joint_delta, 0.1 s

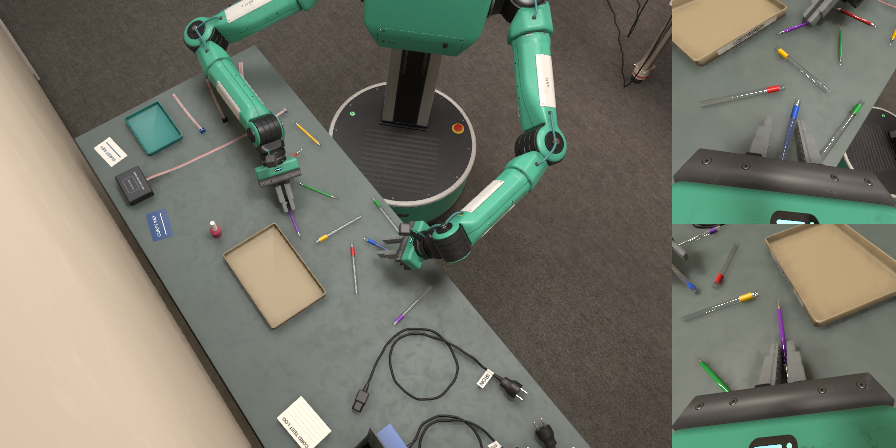R joints 43 61 -50 112 -124 47 17, 645 -275 15, 65 38 -66, 51 -86 0, 9. L joints 71 15 -64 56 -75 78 -68, 730 -7 44, -14 -69 -71, -98 20 0, 30. Torso joints 538. Camera 1372 -21 1472, -43 -8 -90, -17 99 0

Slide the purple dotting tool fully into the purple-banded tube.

R500499499498500499499491 L502524500530478447584500
